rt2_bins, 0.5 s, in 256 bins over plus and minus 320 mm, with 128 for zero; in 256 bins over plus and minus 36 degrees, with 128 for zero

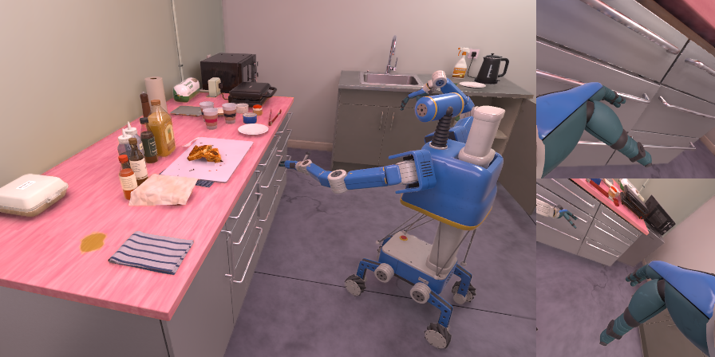R 339 -350 522, 0 0 -100, 100 0 0, 96, tips 15 -12 123, 21 106 124, 4 106 125. L 857 128 164, 59 -69 -42, -75 -66 1, 96, tips 15 12 123, 21 -105 124, 4 -107 125. Base. Camera -385 1605 1136, 61 -62 -49, -72 -70 0

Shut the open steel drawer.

0 128 128 128 128 128 128 0 128 128 128 128 128 128 128 128 128 127 127 128 128 128 128 0 128 128 128 128 128 128 128 128 128 128 128 128
